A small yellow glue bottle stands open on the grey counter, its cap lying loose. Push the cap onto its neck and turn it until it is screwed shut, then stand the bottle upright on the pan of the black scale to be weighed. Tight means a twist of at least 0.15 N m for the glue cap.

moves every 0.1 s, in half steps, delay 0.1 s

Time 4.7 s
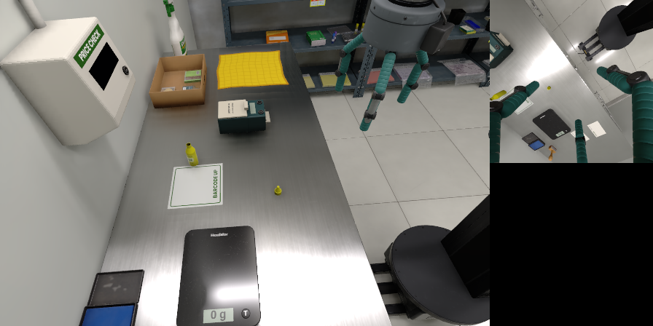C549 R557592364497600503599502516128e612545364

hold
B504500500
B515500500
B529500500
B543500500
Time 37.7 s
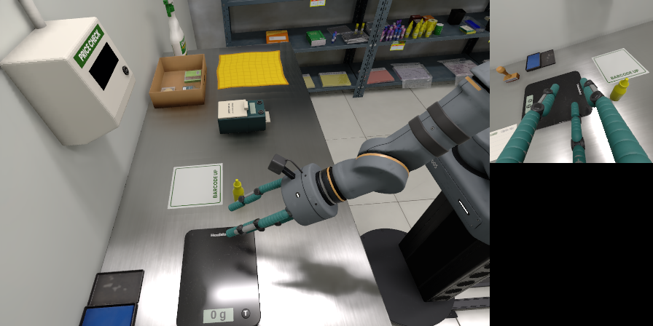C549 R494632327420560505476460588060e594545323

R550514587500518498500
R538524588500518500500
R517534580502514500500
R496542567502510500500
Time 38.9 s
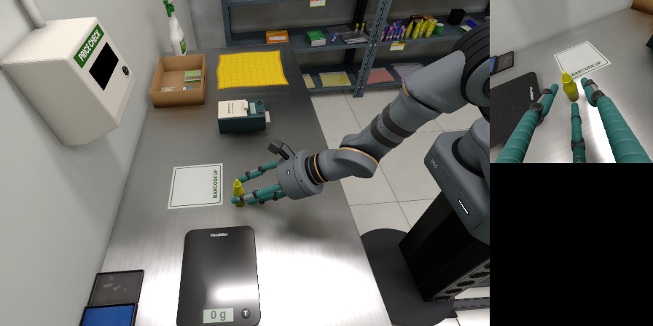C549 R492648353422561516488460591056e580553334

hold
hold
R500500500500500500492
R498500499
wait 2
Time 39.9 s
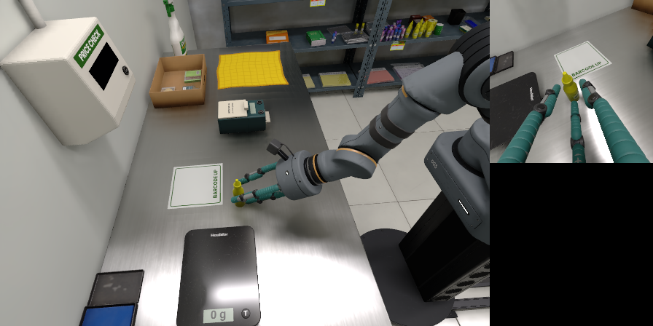C549 R491648353422561517488460591041e580553334

hold
hold
hold
R500492498500500500497
R499482496
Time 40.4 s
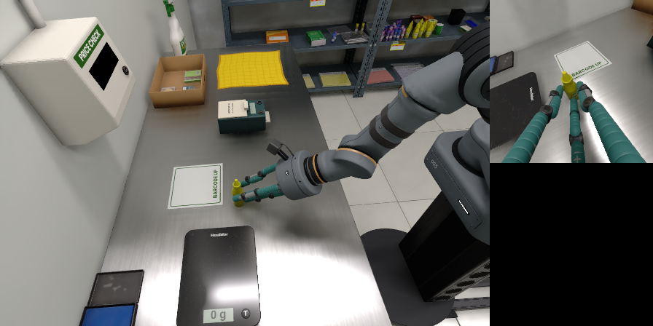C549 R491648353422561517488460591032e581553334

R497470488500498500500
R496462476500494500500
R490458459500490500500
R485462440500488500500
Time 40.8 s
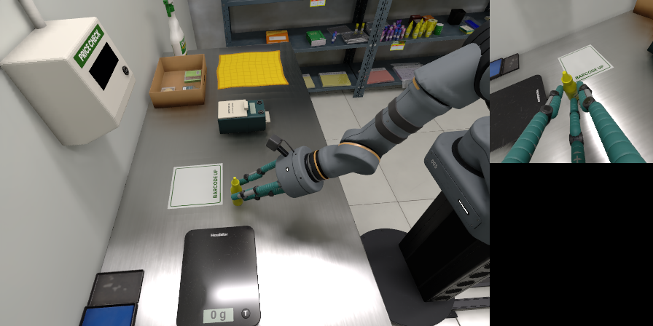C549 R491641349422561514485460590032e585549332

R479470421500484500500
R475478407500480500500
R475486405500480500500
R477496407499480502500
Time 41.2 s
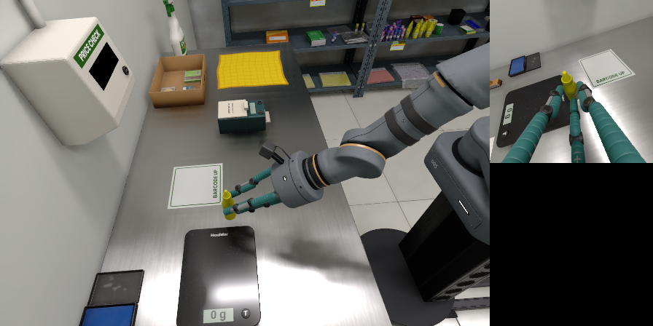C549 R486635331421561504474460588032e586548326

R479506413499482502500
R481514422500484500500
R484518436500486500500
R489524453498490500500
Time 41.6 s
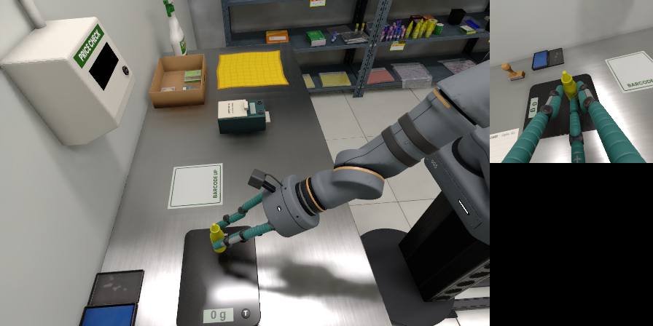C549 R481637313421561494463460584032e582551320

R492524469498494500500
R494522483500496500500e490520492
R498520490
R501518498
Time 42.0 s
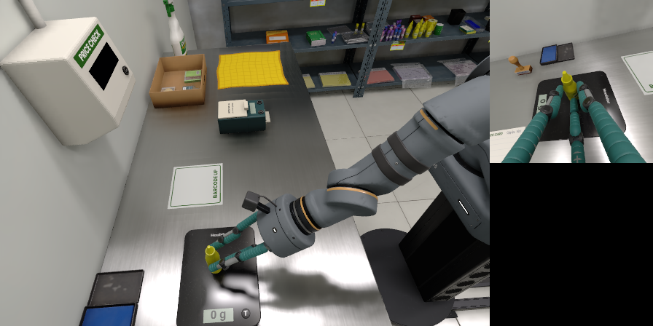C549 R480642307421561491460460582032e579555319

R500512502
hold
R500504502500500500500
hold
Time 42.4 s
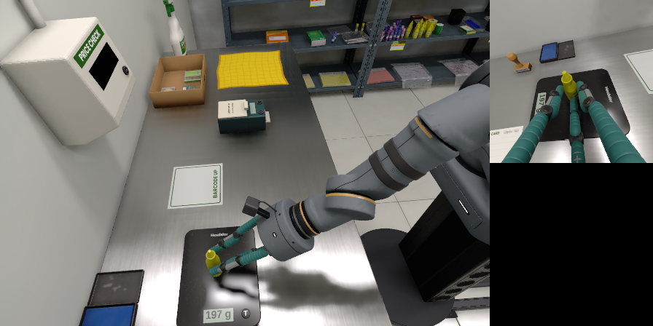C549 R480644307421561491460460582032e578556319

hold
R500504500500500498515
hold
hold
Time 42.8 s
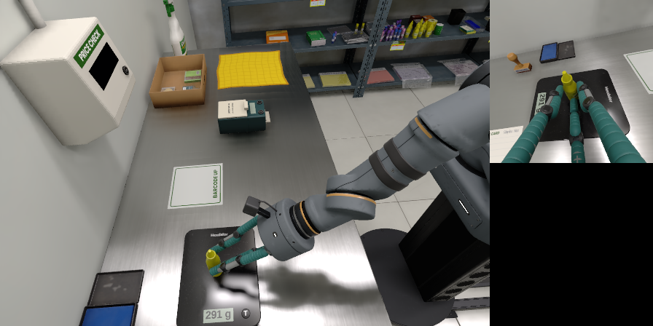C549 R480644307421561490459460582036e578556319

hold
hold
hold
R504496501500500500512
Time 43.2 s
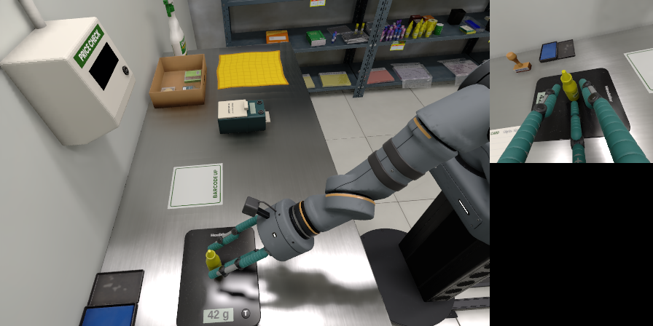C549 R480645307421561490459460582047e578556319

R513488503
R526480504
R536472504
R544462504
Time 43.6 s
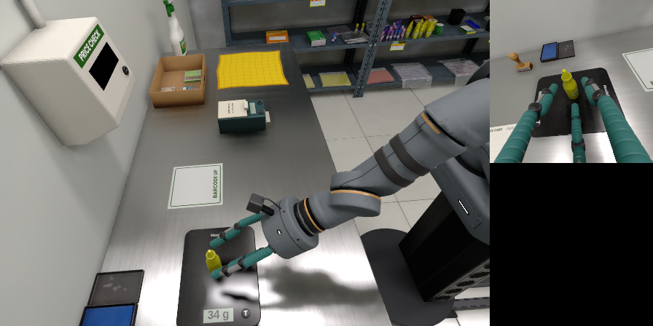C549 R484641308421561490459460582059e583552319

R553452506
R555448507
R551448506
R543456506
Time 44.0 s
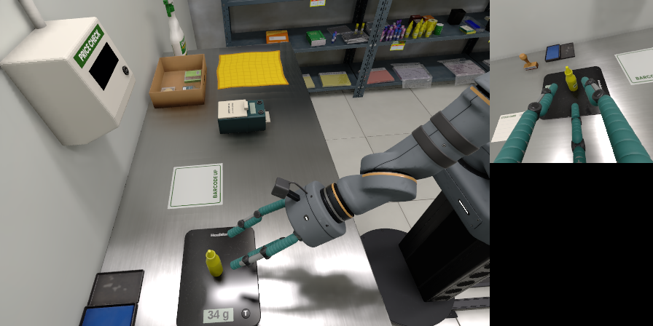C549 R495631309421561490459460582059e597543320

R530470505
R515484503
R504494501
hold
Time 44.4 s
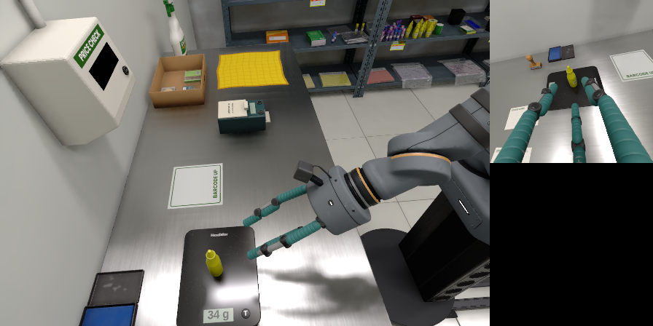C549 R501625310421561490459460582059e603540321

hold
R500500500
hold
hold
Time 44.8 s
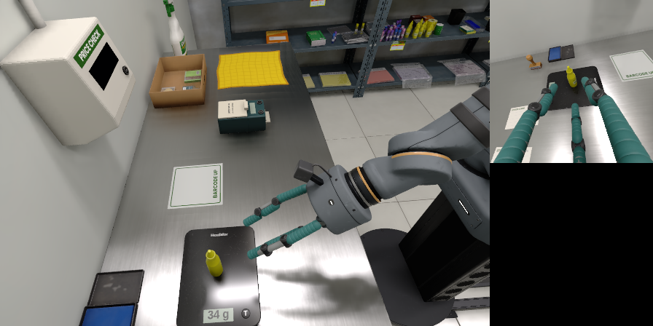C549 R501625310421561490459460582059e603540321

hold
hold
hold
hold
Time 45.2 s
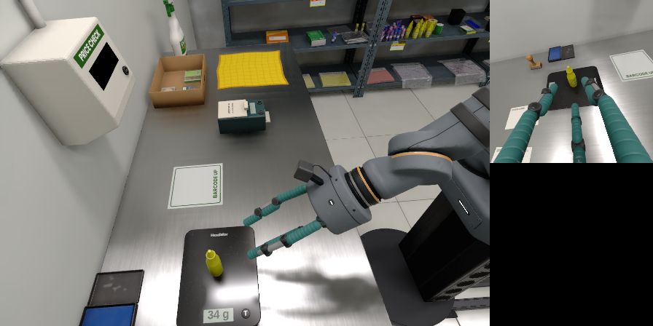C549 R501625310421561490459460582059e603540321

done
